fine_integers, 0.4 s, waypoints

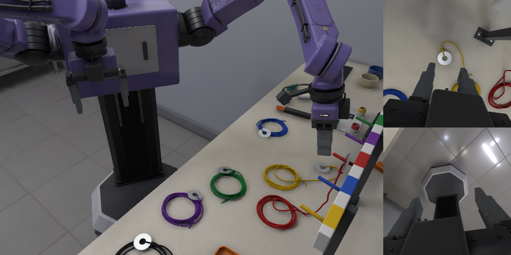R 350 -79 160, 0 0 -100, 0 -100 0, 94. L 556 403 81, 15 17 -97, 75 -66 0, 42. Camera 968 -48 525, -77 23 -60, 29 96 0
34981,-7900,15975,31411,3,4,9400,55649,40342,8051,-27596,-12519,-3260,4166

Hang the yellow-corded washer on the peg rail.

34975,-7907,15995,31414,3,-3,9400,56575,42179,1334,-26930,-13986,-2791,4166
